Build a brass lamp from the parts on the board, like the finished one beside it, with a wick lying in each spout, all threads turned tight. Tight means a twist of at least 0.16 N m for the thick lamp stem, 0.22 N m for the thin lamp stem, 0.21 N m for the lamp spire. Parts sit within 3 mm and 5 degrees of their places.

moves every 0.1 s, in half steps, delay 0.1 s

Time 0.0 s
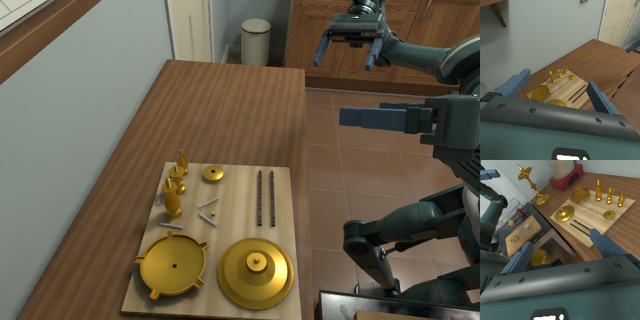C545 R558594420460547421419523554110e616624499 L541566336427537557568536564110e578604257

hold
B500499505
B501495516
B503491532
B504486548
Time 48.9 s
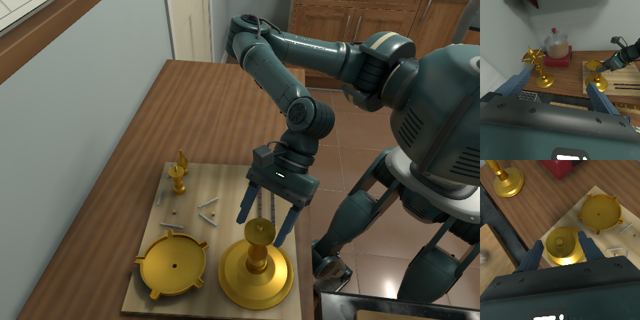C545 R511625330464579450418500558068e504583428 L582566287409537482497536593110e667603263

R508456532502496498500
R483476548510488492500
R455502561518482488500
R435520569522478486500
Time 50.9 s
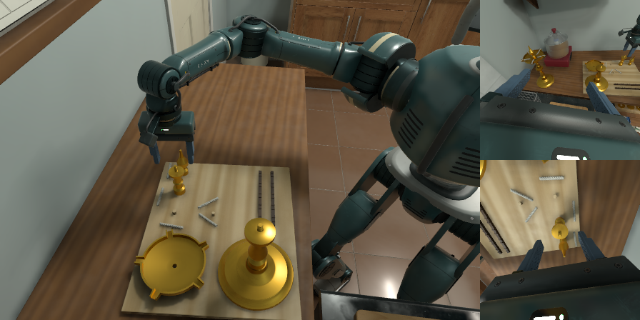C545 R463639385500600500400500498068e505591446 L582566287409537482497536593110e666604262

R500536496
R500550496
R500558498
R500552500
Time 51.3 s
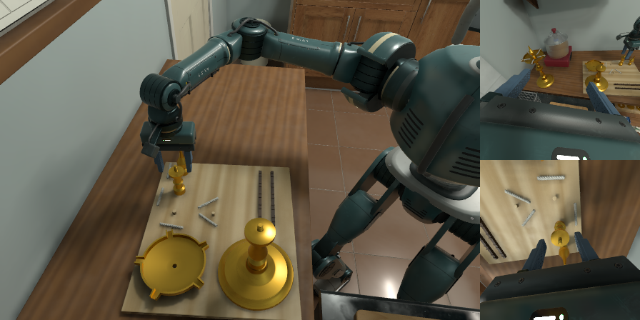C545 R463648384500600500400500498056e504594446 L582566287409537482497536593110e666604262

R500540500
R500526500
R500518500
R500510500
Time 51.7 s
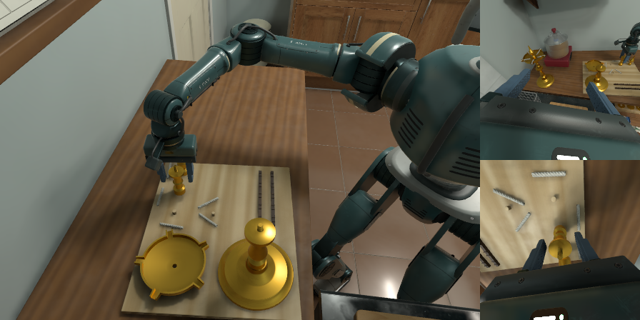C545 R463655384500600500400500499056e504596446 L582566287409537482497536593110e666604262

hold
hold
hold
R500500500500500500460
R500500500500500500460
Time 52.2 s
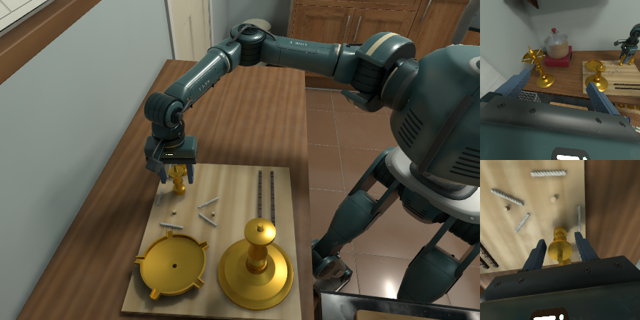C545 R463655384500600500400500499054e504596446 L582566287409537482497536593110e666604262

R500500500500500500460
R500500500500500500460
R500500500500500500462
hold
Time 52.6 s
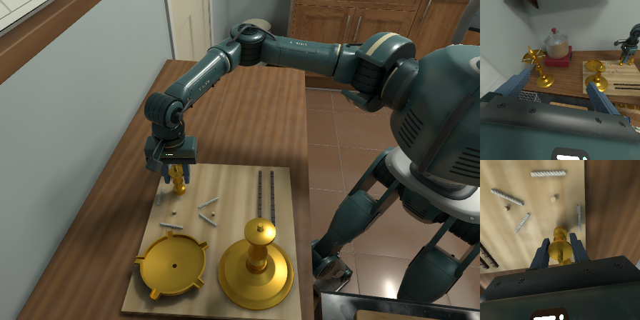C545 R463655384500600500400500498037e504596446 L582566287409537482497536593110e666604262

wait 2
R500484500
R502468498500498500500
R506448488498488500500
R518436474500474500500
R535436452500450500500
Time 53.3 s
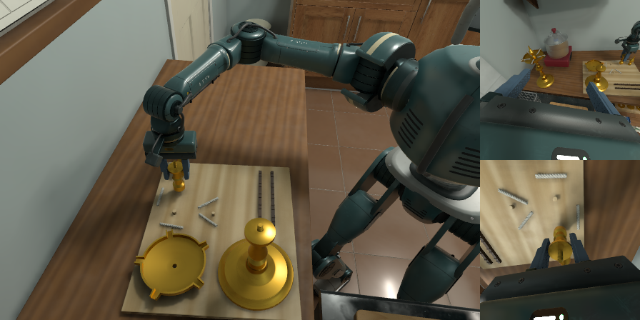C545 R464648383500600500400500492037e504593445 L582566287409537482497536593110e666604262

R549440435500430500500
R557442425500418498500e497470452
R559444423500416498500
R557444423500416498500
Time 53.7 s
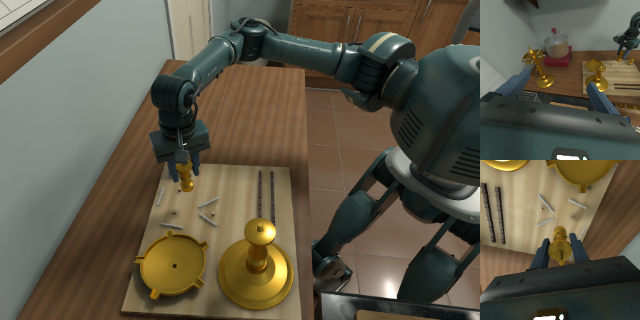C545 R474635369500600500417500444037e503587436 L582566287409537482497536593110e667603263

R559444421500414498500
R557444423500414498500
R559444423500416498500
R559444423498416500500
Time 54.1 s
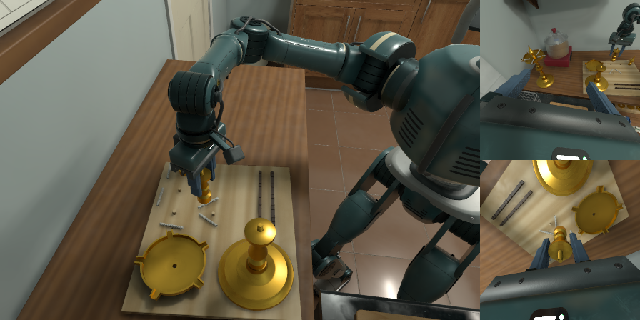C545 R487624352500600501468501405037e504583421 L582566287409537482497536593110e667603263

R557444423498414500500
R557444423500414498500e527468422
R557448425500416498500
R551464435500426500500
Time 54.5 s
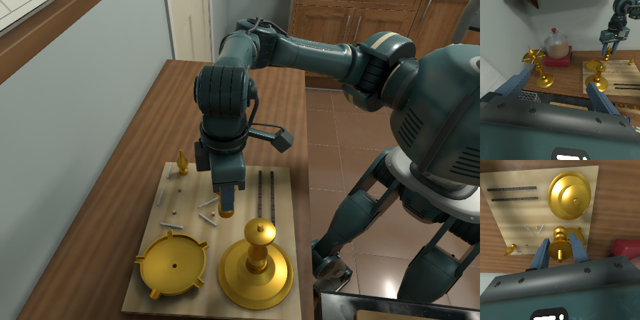C545 R499612335500600500530500405037e510577405 L582566287409537482497536593110e667603263

R541480447500442500500e529482450
R522492470500466500500
hold
hold
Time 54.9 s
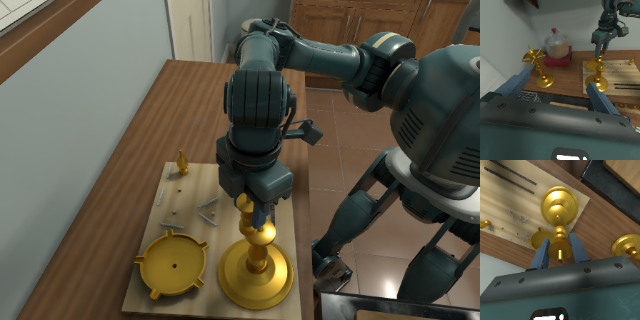C545 R506608326500600501562501421037e513574397 L582566286409537482497536593110e666604262

hold
R512502508498500500500
R522504518498500502500
R526506520498500502500
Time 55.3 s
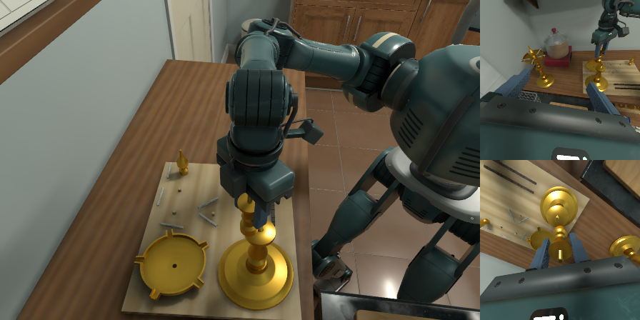C545 R508609327500600500562500421037e512574400 L582566286409537483497536593110e666604262

R522504518498500502500
R514508510
R506512504
R502516500
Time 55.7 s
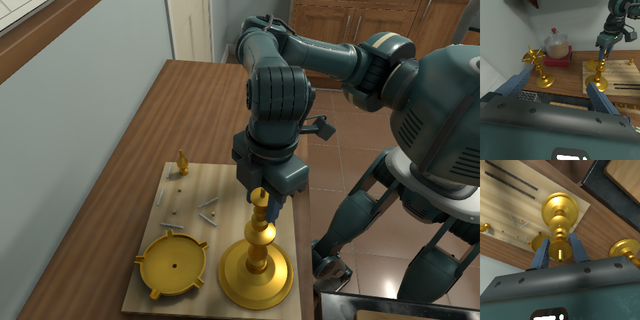C545 R511611330498600498562500421037e510575403 L582566287409537483497536593110e667604263

R500516500
R500516502
R500520502
hold
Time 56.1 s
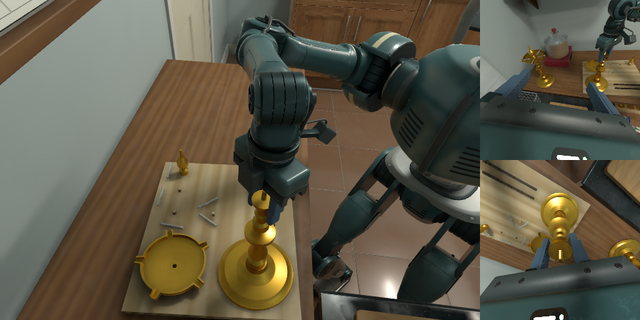C545 R512612330498600498561500421037e510576404 L583566287409537482497536593110e667603263

R498520500
hold
hold
R498506502
R496494500
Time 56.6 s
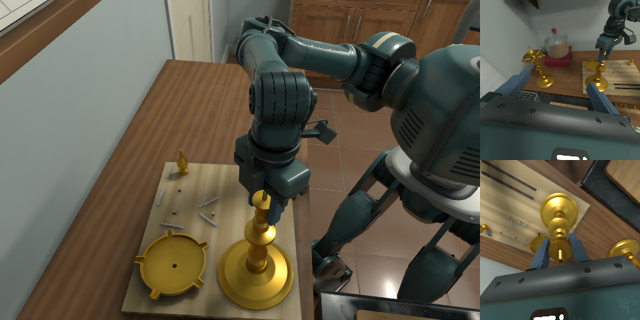C545 R512612330498600498561499421037e510576404 L583566287409537482497536593110e667604263

R486484494
R478476484
R476482480
R476492480
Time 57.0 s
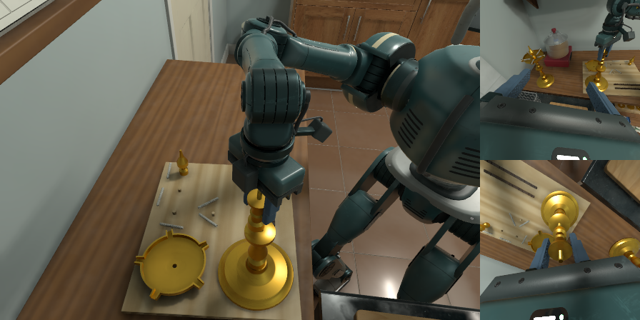C545 R509609328499600499562500421037e512575400 L582566287409537482497536593110e666603262

hold
R496498496
hold
R500498500
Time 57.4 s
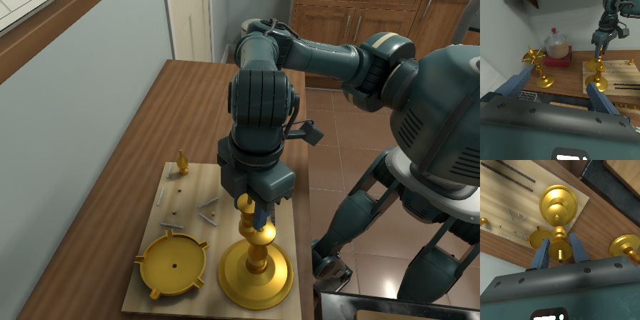C545 R506609326498600499562500421037e513575398 L582566287409537482497536593110e666603262

R502498502
R512500510
R524500518
R526502520
R524504518
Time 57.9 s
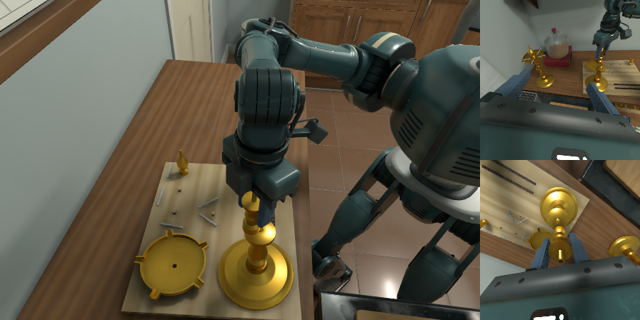C545 R509609328498600498562500421037e511575402 L582566287409537482497536593110e666604262

R514510510
R508514504
R502514502
R500514500
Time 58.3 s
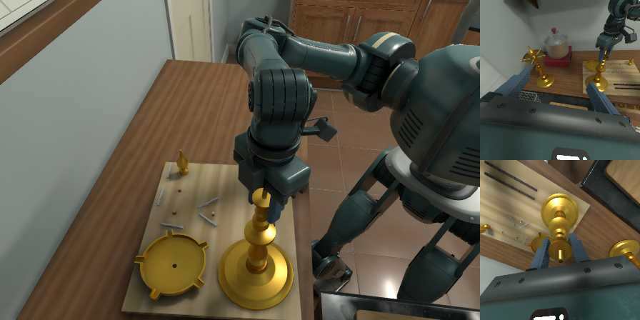C545 R512611330498600499562500421037e510576404 L582566287409537482497536593110e666604262

R500514500
R500512500
hold
hold
